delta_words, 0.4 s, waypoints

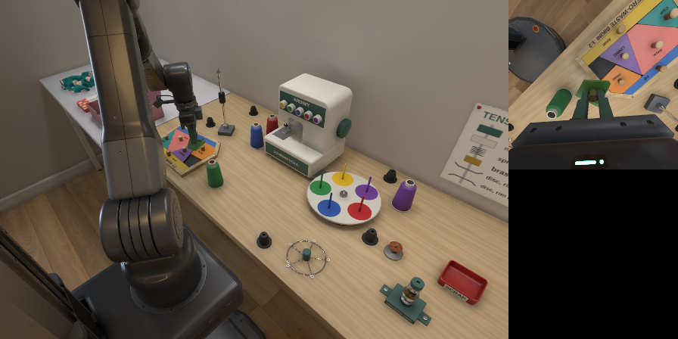R -241 577 839, 1 100 0, -13 1 99, 17. Base. Camera 709, -3 66 75, 100 5 0

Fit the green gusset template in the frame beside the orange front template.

R left 34 down 51 away 21 cw 19 close 17 B500500500
